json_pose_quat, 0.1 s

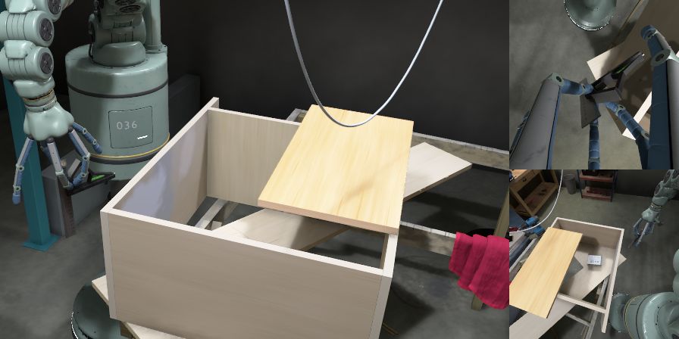R 492 -225 1099, -8 18 -98, 91 42 0, 13, tips 0 -13 191, 107 -35 187, 8 10 191, -8 11 191, -108 -35 187. Camera 1615 -343 1753, -78 39 -49, 42 91 5
{"arm": {"position": [0.492, -0.225, 1.099], "rotation": [0.085, -0.537, -0.837, -0.055], "gripper": 0.013, "thumb": [0.000, -0.013, 0.191], "index": [0.107, -0.035, 0.187], "middle": [0.008, 0.010, 0.191], "ring": [-0.008, 0.011, 0.191], "little": [-0.108, -0.035, 0.187]}}

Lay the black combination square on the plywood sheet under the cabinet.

{"arm": {"position": [0.491, -0.225, 1.045], "rotation": [0.082, -0.537, -0.838, -0.052], "gripper": 0.037, "thumb": [0.000, 0.028, 0.168], "index": [0.103, -0.033, 0.189], "middle": [-0.012, -0.019, 0.172], "ring": [0.012, -0.018, 0.173], "little": [-0.104, -0.034, 0.189]}}
